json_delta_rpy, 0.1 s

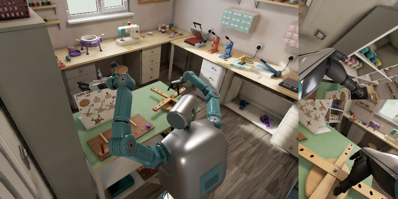R 668 -364 146, -12 26 -96, 97 25 -5, 72, tips 15 -12 123, 15 105 124, 6 44 76. L 476 414 630, 100 5 -7, 7 -94 34, 96, tips 15 12 123, 21 -106 124, 4 -106 125. Base. Camera -365 627 1120, 65 -46 -60, -55 -83 3

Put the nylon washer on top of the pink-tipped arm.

{"right": {"position": {"x": -0.8, "y": 2.8, "z": 0.9}, "grip": 0.69, "thumb": {"thumb_x": 0.0, "thumb_y": 5.7, "thumb_z": 0.7}, "index": {"index_x": 0.1, "index_y": -4.9, "index_z": 0.9}}}
